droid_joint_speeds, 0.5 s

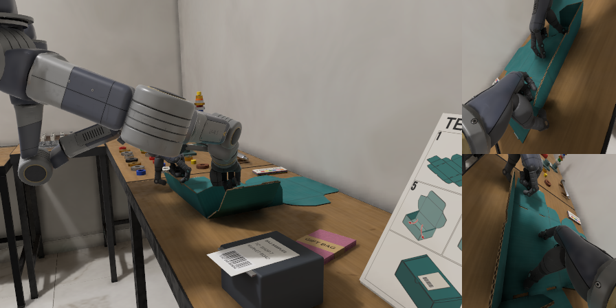R joints 33 70 -98 77 92 -42 -32, 526 -33 774, 2 4 -100, 37 93 5, 96, tips 15 -15 121, 24 105 125, 5 109 125, -10 40 66, -22 39 60. L joints 83 19 -84 108 42 -69 -29, 450 165 775, 11 -9 -99, -79 60 -14, 30, tips 16 -16 107, 16 -78 107, 6 -44 74, -10 -40 66, -22 -38 60. Torso joints 513. Base. Camera 188 -967 1095, 36 91 -20, 93 -37 -3

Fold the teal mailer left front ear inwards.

[0.00, 0.00, 0.00, 0.00, 0.00, 0.00, 0.00, 0.00, -0.001, 0.000, 0.000, 0.000, 0.000, 0.000, 0.002, -0.004, 0.001, 0.000, 0.000, 0.000, 0.000, 0.000, 0.000, -0.71, 0.43, 0.43, -0.46, 0.78, 0.21, -0.28, 0.69, 0.000, 0.000, 0.000, 0.000, 0.000, 0.000, 0.000, 0.000, 0.000, 0.000, 0.000, 0.000, 0.000, 0.000, 0.000, 0.000, 0.000, 0.000, 0.000]
